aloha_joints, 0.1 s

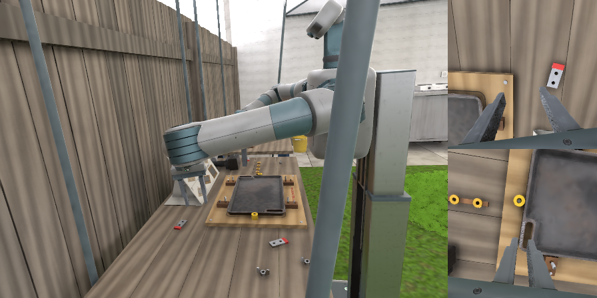R joints 83 74 -103 129 -105 76 -122, 424 -385 889, 0 0 -100, 0 100 0, 17. L joints 83 25 -99 97 88 -76 -8, 576 63 885, -8 -9 -99, 98 17 -10, 64. Torso joints 751. Base. Camera 253 1014 1372, 19 -94 -27, -98 -18 -8
[1.445, 0.442, -1.722, 1.700, 1.536, -1.322, -0.141, 0.50, 1.448, 1.283, -1.804, 2.257, -1.833, 1.323, -2.134, 0.14, 0.751, 0.000, 0.000, 0.000]

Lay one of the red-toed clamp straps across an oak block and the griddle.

[1.407, 0.440, -1.701, 1.523, 1.526, -1.232, -0.612, 0.50, 1.448, 1.284, -1.804, 2.257, -1.832, 1.324, -2.135, 0.14, 0.751, 0.000, 0.000, 0.000]
